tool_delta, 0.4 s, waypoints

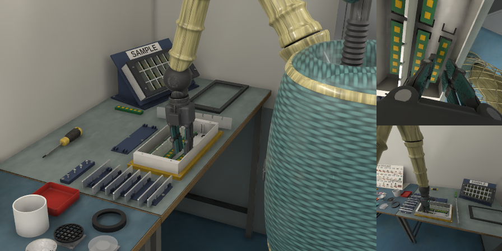R -3 737 1431, 9 100 -4, 91 -10 -40, 24. Base. Camera 790, 1 42 91, 100 -2 0

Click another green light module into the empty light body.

R500492486489500500505 B500500500
